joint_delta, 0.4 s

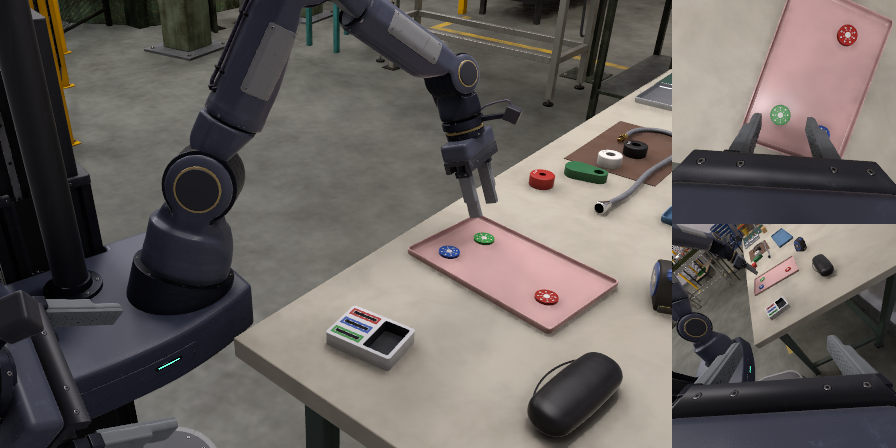R joints -2 27 -4 86 42 83 95, 465 -75 235, -16 86 -48, 92 -4 -39, 110. L joints 50 11 -25 97 25 46 108, 253 623 76, 36 9 -93, 32 -95 3, 56. Torso joints 440. Camera 926 -205 638, -69 52 -50, 61 80 0

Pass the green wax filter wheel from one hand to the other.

L480530496499474459537500
